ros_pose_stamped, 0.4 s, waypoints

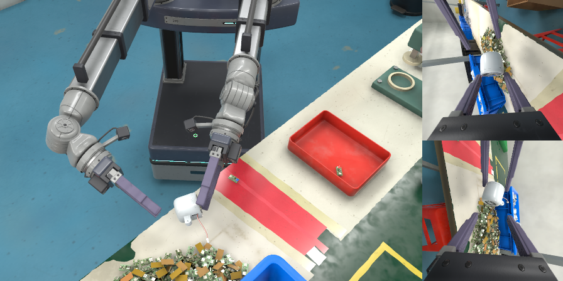R 877 -67 91, 48 80 -36, 42 16 89, 68. L 853 30 89, 89 -26 -37, -37 8 -93, 52. Camera 1265 63 803, -63 -3 -78, -5 100 0
right_pose: {position: {x: 0.8766, y: -0.0673, z: 0.0913}, orientation: {x: 0.330, y: 0.757, z: 0.560, w: 0.071}}
right_gripper: {position: 0.0680}
left_pose: {position: {x: 0.8527, y: 0.0298, z: 0.0889}, orientation: {x: -0.507, y: 0.656, z: -0.453, w: 0.329}}
left_gripper: {position: 0.0521}

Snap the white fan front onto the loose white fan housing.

right_pose: {position: {x: 0.8721, y: -0.0874, z: 0.0920}, orientation: {x: 0.299, y: 0.767, z: 0.560, w: 0.092}}
right_gripper: {position: 0.0650}
left_pose: {position: {x: 0.8429, y: 0.0321, z: 0.0883}, orientation: {x: -0.319, y: 0.766, z: -0.330, w: 0.450}}
left_gripper: {position: 0.0461}
